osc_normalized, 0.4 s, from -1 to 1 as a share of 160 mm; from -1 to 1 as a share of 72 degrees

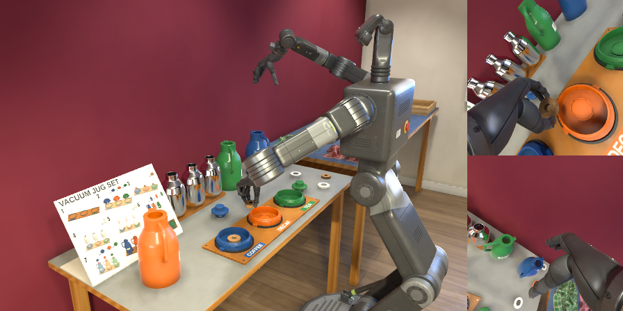R 575 -188 522, 0 0 -100, 100 0 0, 96, tips 15 -12 123, 21 106 124, 4 106 125, -13 107 122, -28 104 102. L 402 200 100, 0 0 -100, -92 39 0, 43, tips 16 -17 124, 24 -75 125, 6 -75 125, -10 -42 58, -22 -41 52. Base. Camera -417 1425 811, 56 -76 -33, -81 -59 -2

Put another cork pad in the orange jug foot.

[-0.001, -0.004, 0.000, 0.000, 0.000, 0.000, -1.00, 0.000, 0.000, 0.000, 0.000, 0.000, 0.000, 0.000, 0.000, 0.000, 0.000, 0.000, 0.000, 0.000, 0.000, 0.000, -0.195, -0.235, -0.165, -0.001, 0.002, -0.077, 0.40, 0.000, 0.000, 0.000, 0.000, 0.000, 0.000, 0.000, 0.000, 0.000, 0.000, 0.000, 0.000, 0.000, 0.000, 0.000, 0.000, 0.000, 0.000]
